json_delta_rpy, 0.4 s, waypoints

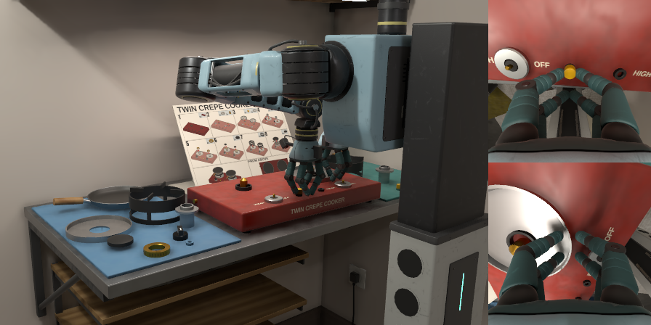R 357 -163 79, 1 2 -100, -99 -17 -1, 16, tips 19 -16 131, 19 16 131, -19 16 131, -19 -16 131. L 282 17 82, 0 0 -100, 5 -100 0, 13, tips 19 15 131, 19 -14 132, -19 -7 129, -19 7 129. Base. Camera -664 938 464, 77 -59 -23, -60 -80 1

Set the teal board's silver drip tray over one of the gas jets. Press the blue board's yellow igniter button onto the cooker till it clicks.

{"right": {"position": {"x": -0.8, "y": -0.8, "z": -1.4}, "rotation": {"roll": 0.1, "pitch": 0.2, "yaw": -0.1}, "grip": 0.15, "thumb": {"thumb_x": 0.1, "thumb_y": -1.0, "thumb_z": 1.1}, "index": {"index_x": 0.0, "index_y": 0.6, "index_z": 0.0}, "middle": {"middle_x": 0.0, "middle_y": 0.4, "middle_z": 0.1}, "ring": {"ring_x": 0.0, "ring_y": 0.5, "ring_z": -0.2}}, "left": {"position": {"x": -1.1, "y": -0.2, "z": 2.5}, "rotation": {"roll": -0.1, "pitch": 0.0, "yaw": -0.6}, "grip": 0.00, "thumb": {"thumb_x": -0.9, "thumb_y": -1.9, "thumb_z": -1.0}, "index": {"index_x": 0.0, "index_y": 2.5, "index_z": -0.9}, "middle": {"middle_x": 0.0, "middle_y": -3.9, "middle_z": 1.5}, "ring": {"ring_x": 0.0, "ring_y": 4.7, "ring_z": 2.1}}}
